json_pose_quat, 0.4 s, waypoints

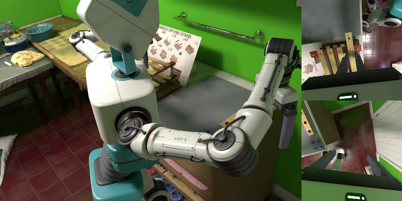R 439 -301 318, 0 0 -100, 0 -100 0, 128. L 205 457 220, -1 -1 -100, -89 -45 1, 23. Base. Camera 1 -882 923, 13 82 -56, 96 -24 -13
{"right": {"position": [0.439, -0.301, 0.318], "rotation": [0.001, -1.000, 0.001, 0.000], "gripper": 0.128}, "left": {"position": [0.205, 0.457, 0.220], "rotation": [0.007, 0.851, -0.525, 0.001], "gripper": 0.023}, "base": [0.000, 0.000, 0.000]}

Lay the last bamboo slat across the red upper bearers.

{"right": {"rotation": [0.000, -1.000, 0.001, 0.000]}, "left": {"position": [0.188, 0.508, 0.212], "rotation": [0.002, 0.849, -0.529, 0.000], "gripper": 0.000}}
